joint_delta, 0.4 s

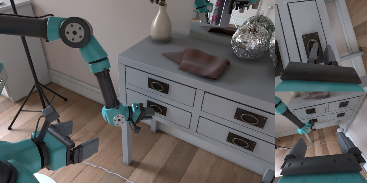R joints 39 37 130 105 57 -8, 464 -305 860, 77 55 -30, 60 -80 7, 94. L joints -8 93 76 17 -67 49, 760 64 564, 96 6 -26, -26 28 -92, 22. Camera 515 -730 1290, 18 79 -58, 97 -22 0

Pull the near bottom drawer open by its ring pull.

L508499490493511498500
